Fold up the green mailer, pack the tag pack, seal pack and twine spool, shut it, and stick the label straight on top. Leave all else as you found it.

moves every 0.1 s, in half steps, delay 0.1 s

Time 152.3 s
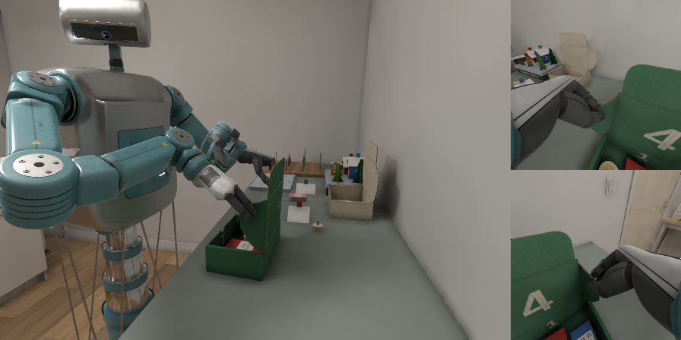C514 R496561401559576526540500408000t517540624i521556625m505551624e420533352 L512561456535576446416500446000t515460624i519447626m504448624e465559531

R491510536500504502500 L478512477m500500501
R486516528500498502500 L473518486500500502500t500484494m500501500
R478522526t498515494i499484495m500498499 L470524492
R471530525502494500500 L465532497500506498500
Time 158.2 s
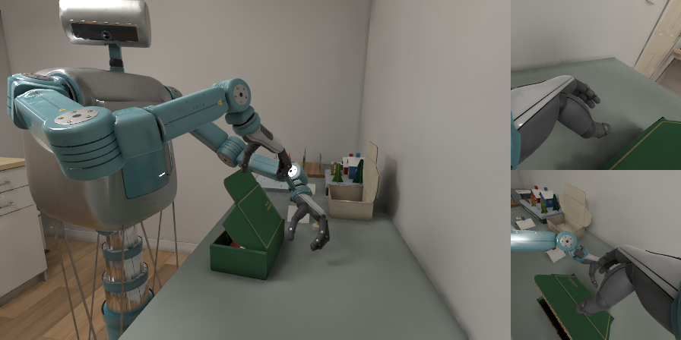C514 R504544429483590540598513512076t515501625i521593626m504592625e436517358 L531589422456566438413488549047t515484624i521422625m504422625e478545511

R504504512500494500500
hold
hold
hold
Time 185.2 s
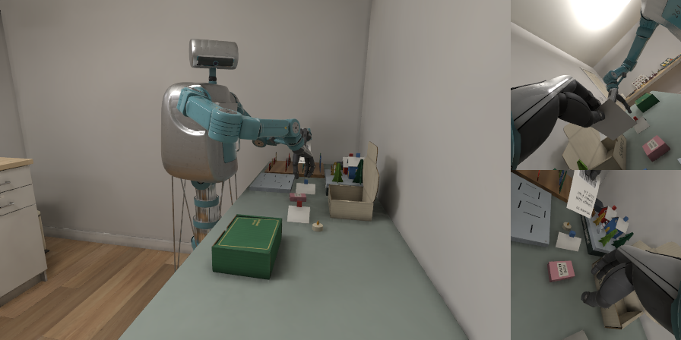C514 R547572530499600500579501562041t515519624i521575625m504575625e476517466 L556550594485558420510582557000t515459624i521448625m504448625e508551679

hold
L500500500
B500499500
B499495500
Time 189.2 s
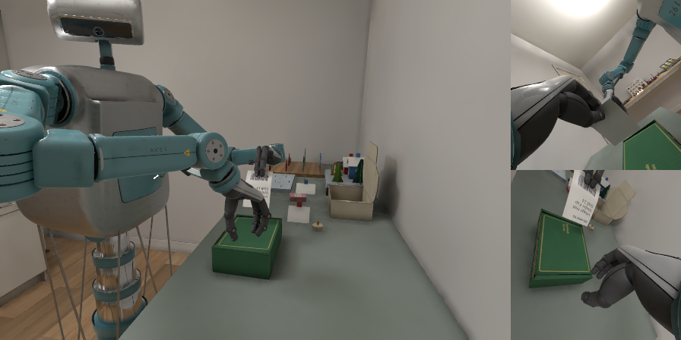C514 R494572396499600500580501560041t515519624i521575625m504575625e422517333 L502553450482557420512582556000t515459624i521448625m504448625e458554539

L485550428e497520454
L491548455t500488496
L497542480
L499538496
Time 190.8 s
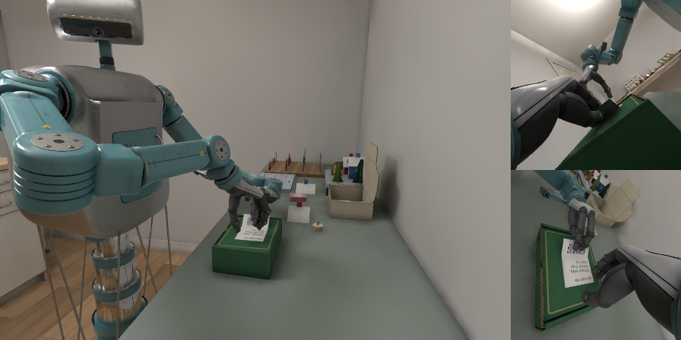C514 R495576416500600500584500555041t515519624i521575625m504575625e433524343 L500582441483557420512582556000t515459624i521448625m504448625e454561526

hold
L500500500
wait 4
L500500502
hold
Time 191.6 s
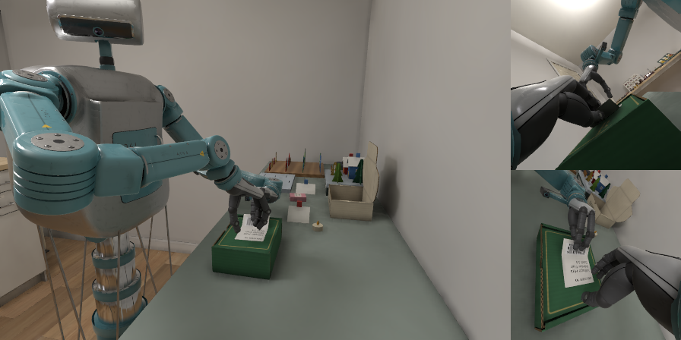C514 R495576416500600500584500555041t515519624i521575625m504575625e433524343 L500582441483557420512582556000t515459624i521448625m504448625e454561526

hold
hold
R507524533
R512546561
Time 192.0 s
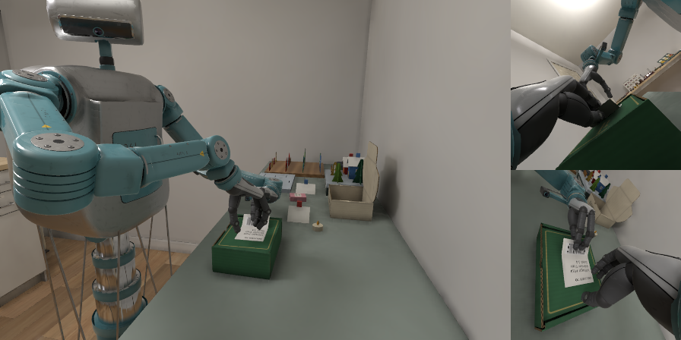C514 R495576416500600500584500554041t515519624i521575625m504575625e433524343 L500582441483557420512582556000t515459624i521448625m504448625e454561526

R510546551
R503532520e507514517
R500524502e499506504
R498528498i500501501e496510503 Lt501491497i500508497m500503499
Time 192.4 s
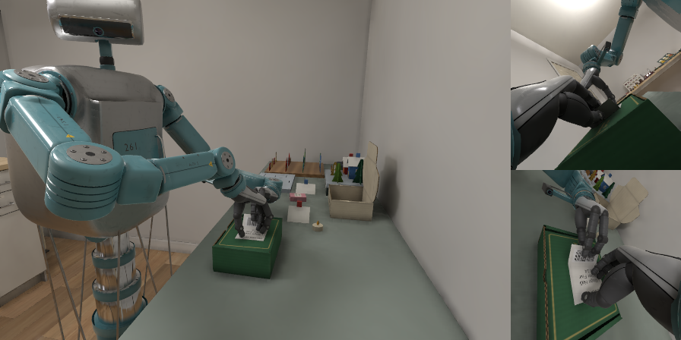C514 R497584425501600500584499555040t515519624i521574624m504575625e437530350 L500582442483557420512582556000t514459624i521449625m504448625e454561526

R495528497i500502501e496510503 L502498502t501497499i500503499m500501499
R495528497e498510502 L502498502500500500500t501500500i500499500m500499500
Rt500501501i500504502m500503502e498508502 L502496502t500501500i499498500m500499500
Ri500505502 Lt500502500i499498500m500498500
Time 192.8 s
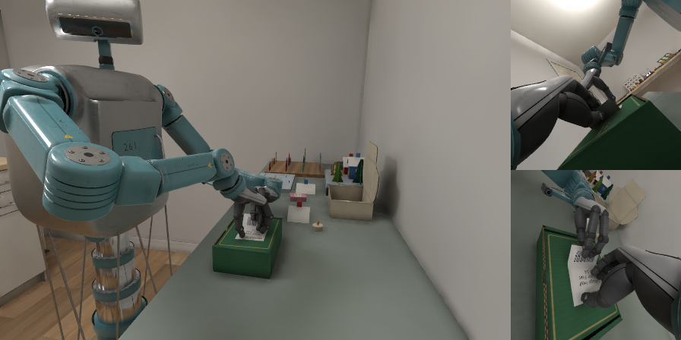C514 R497584425502600501584497555040t515518624i521572624m504573624e437530350 L500582441483557420512582556000t514460624i521448626m504447625e455561526

Ri500506502m500504502 L502496502t500502500i500497500m500497500
Lt501505500i500493500m500494500
Ri501507501m500505501 L502498502t501507499i500492500m500493500
Ri501508501 L503498504t502507499i500493500
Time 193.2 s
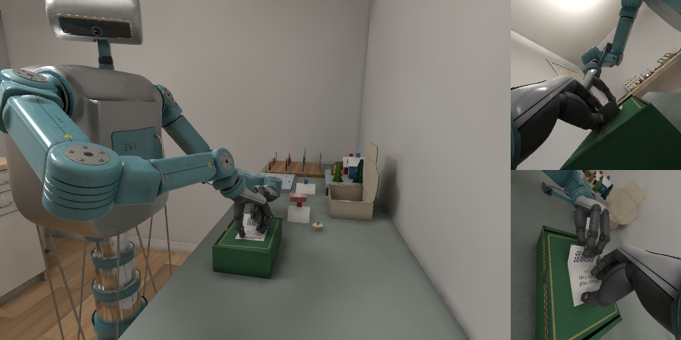C514 R497584425502600501584497555039t515518625i521572625m504573625e437530350 L500581442483557420512582556007t514465625i521443625m504443625e454561526

Rm500505501 L506500509t502506499m500496500
Ri501509501m500505501 L506500515
Rm500505501 L507500519
Rt500499499i500508501 L507500521t502500500
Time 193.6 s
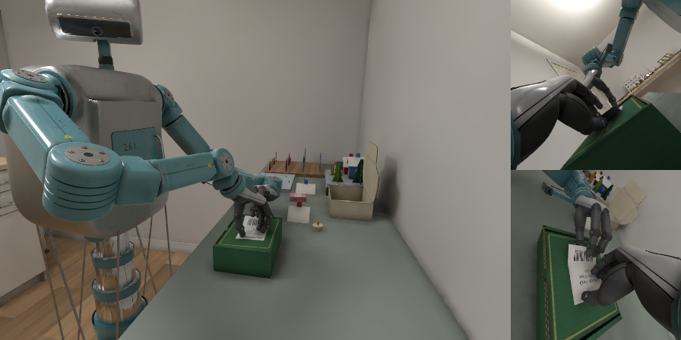C514 R497584425502600502584497555040t515521625i522575625m504576625e437530350 L500581443483557420512582556019t514472624i521438625m504438625e454561527

R495530493497502505500 Lt503499500
Rt500496500m500501501 L504500512t503498500
Ri499505501m500500501
Rt500497501i499503501m500501501 Lt502497500
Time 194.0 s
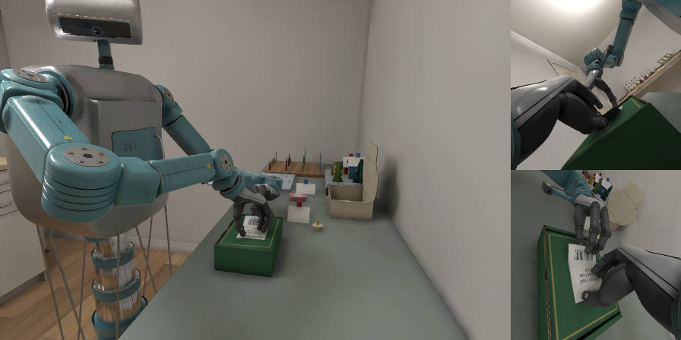C514 R497584426503600503584496555041t515521624i522577625m504578625e436530350 L500581444483557420512582556019t515472624i521438625m504438625e454560528

Rt500503500i499498500m500499500
R496530490t500505500i499496500m500498500 Lt502497500
Rt500504500
R496534490t500503500i499497500
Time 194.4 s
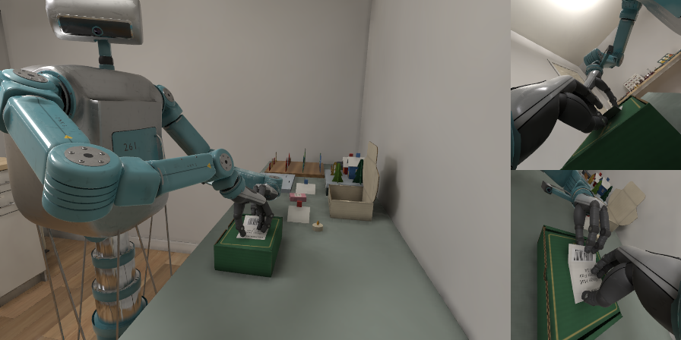C514 R497584426503600503584496555041t515521624i522576625m504578625e436530350 L500581445483557420512582556017t515470624i521438625m504438625e454560528

R496536490t500502500 Lt499499500
Rt500502500
Rt500501500i500499500m500499500
Lt499500500
R494538489t500501500 L504502499
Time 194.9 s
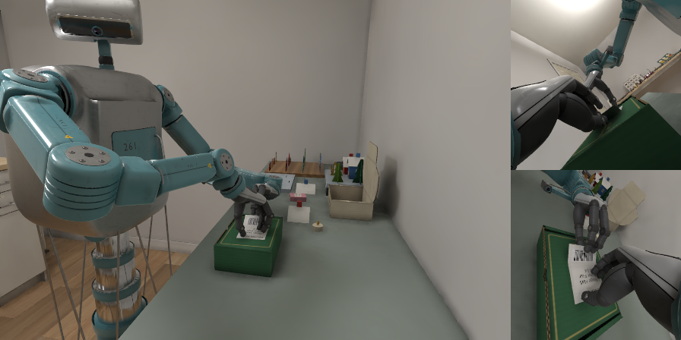C514 R497584426503600502584497555041t515520624i522575625m504577625e437530350 L500581445483557420512582556016t516468624i521438625m504438625e454560528

L505502503
Rt500502500i499498500 L505500507
hold
Rt500503500 L504502501
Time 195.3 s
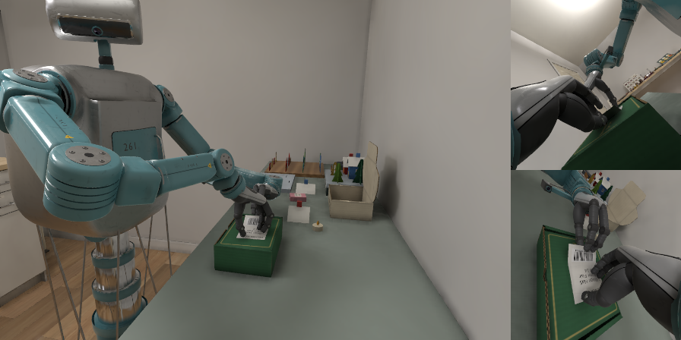C514 R497584426503600502584497555041t515520624i522575625m504577625e437530350 L500581446483557420512582556015t515468624i521438625m504438625e454560529

hold
hold
hold
hold
hold
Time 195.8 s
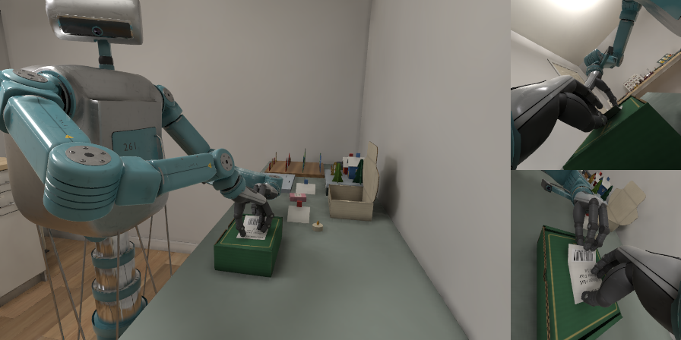C514 R497584426502600502584497555041t515520624i522576625m504577625e437530350 L501581447483557420512582556015t515468624i521438625m504438625e454560529

L506502497
hold
hold
hold
L508500527e503492522
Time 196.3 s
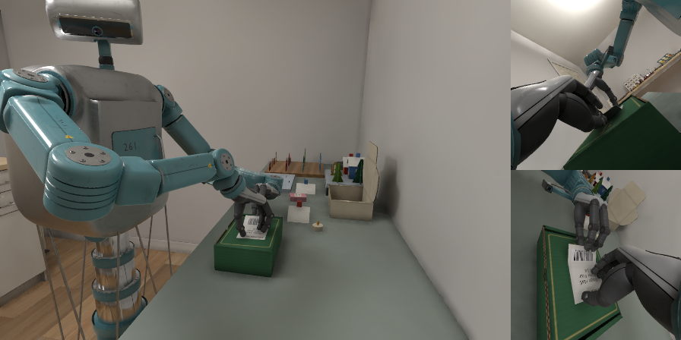C514 R497584426502600502584497555041t515520624i522576625m504577625e437530350 L501581446483557420512582556015t515468624i521438625m504438625e455560528

L515498558
L521490580
R494532489 L519480584t500503500i500497500m500497501
R495508493 L509470582t500509500i500491500m500492501
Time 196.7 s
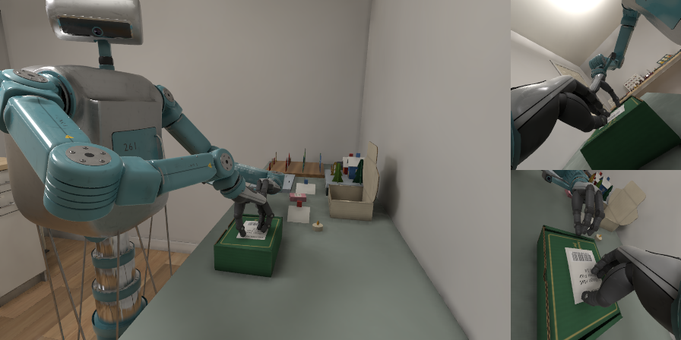C514 R497584426502600502584497555041t515520624i522576625m504577625e437530350 L504579459483557420512582556016t515468624i521438625m504437625e455558534

R498484502 L498462575t500514500i500486500m500486500
R507470533 L493456574t500516500i500485500m500485500
R512468563t500496500i500501500m500499500 L491456570e484476555
R510498553i500501500 L493466558
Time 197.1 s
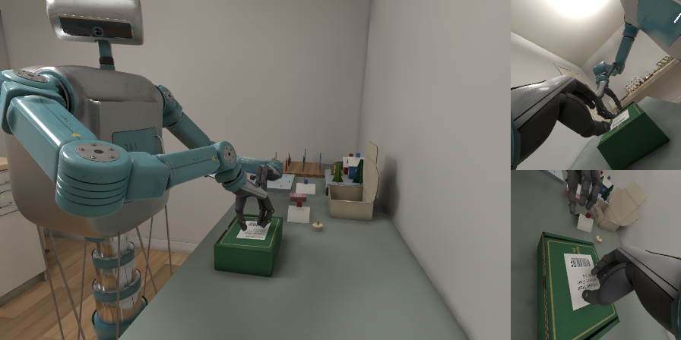C514 R498580430500600501584500554037t515523624i521574625m504576625e439529352 L504570475483558420512582556045t515483624i521423626m504423625e452555546

R504514524 L497484531
hold
hold
hold
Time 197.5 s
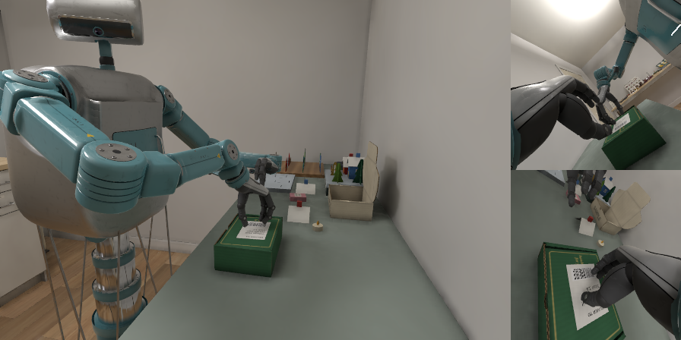C514 R499581435500600500584500554041t515519624i521575625m504575625e443530358 L503567481483558420512582556052t515487624i521420625m504420625e451552552

R503508506 L497496509
R503518508 L496492515
R501528506 L498494512
R500532502
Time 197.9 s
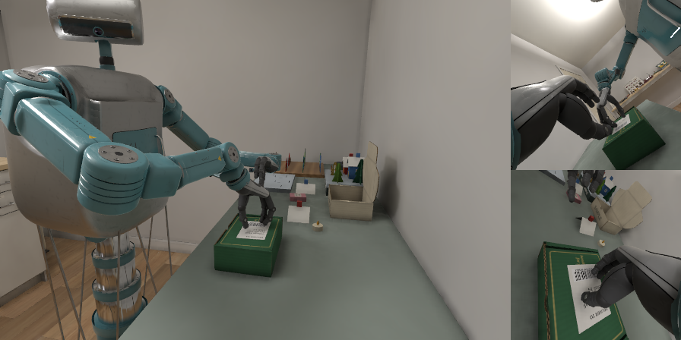C514 R499583436500600500584500554041t515519624i521575625m504575625e443531359 L502566483483557420512582556052t515487624i521420625m504420625e450551553

R500524498
Rm500502501
Ri500502501
Ri501503501
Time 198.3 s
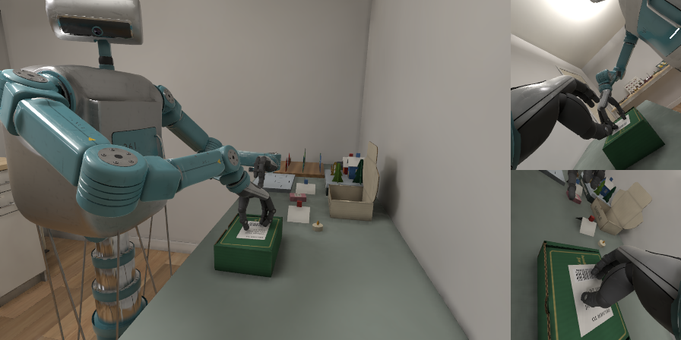C514 R500584437501600501584498554040t515518624i521573625m504574624e442532359 L502566483483557420512582556052t515487624i521420625m504420625e450551553

Rm500503502
Ri501504501 L502500500
Rt500500501m500504502
Ri501505501
R497518496m500505502
R498494498i500505501
R495464493t499498500i500507501m500507502
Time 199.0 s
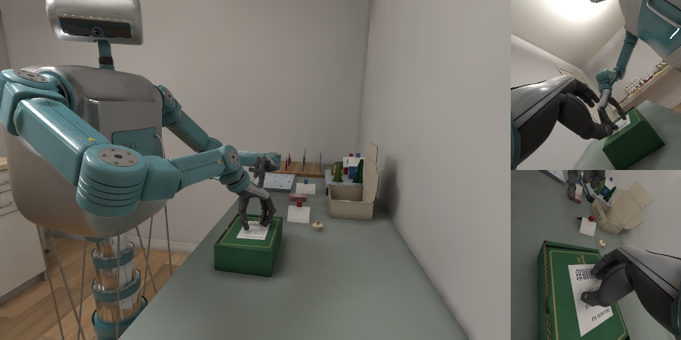C514 R499584436501600501584499554040t515519625i521575625m504574625e443532359 L502566483483557420512582556052t515487624i521420625m504420625e450551553

R489434467t500492500i500509500m500511501
R476426439t500490499i500508499m500509499
R467440416i500505499m500505498e460456423
R461454405m500501499
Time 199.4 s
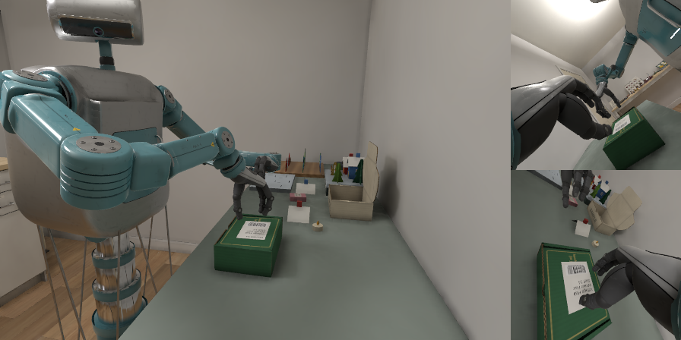C514 R496571428501600500584499554059t515511625i522585626m504586626e440526352 L502566483483557420512582556052t515487624i521420625m504420625e450551553

R458466399t500498500
R456472400
R456478398
R456484402
